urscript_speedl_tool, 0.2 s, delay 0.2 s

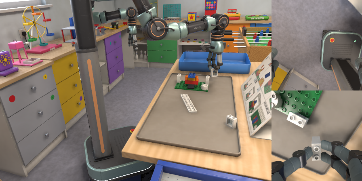R 382 386 1057, 0 100 0, -18 1 98, 10, tips 0 -14 145, 12 13 146, -12 12 146. L -38 360 1562, 0 100 0, 29 0 -96, 126, tips 0 75 145, 12 -74 147, -12 -74 147. Base. Camera 1222, -3 42 91, 100 6 0

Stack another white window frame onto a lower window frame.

speedl(in_tool([0.182, 0.116, -0.049, 0.02, 0.00, -1.44]), a=5) # right
rq_move(255) # right
set_thumb([0.000, 0.000, 0.000]) # right
set_index([0.000, 0.000, 0.000]) # right
set_middle([0.000, 0.000, 0.000]) # right
speedl(in_tool([0.000, 0.000, 0.000, 0.00, 0.00, 0.00]), a=5) # left
rq_move(0) # left
set_thumb([0.000, 0.000, 0.000]) # left
set_index([0.000, 0.000, 0.000]) # left
set_middle([0.000, 0.000, 0.000]) # left
set_base([0.000, 0.000, 0.00])
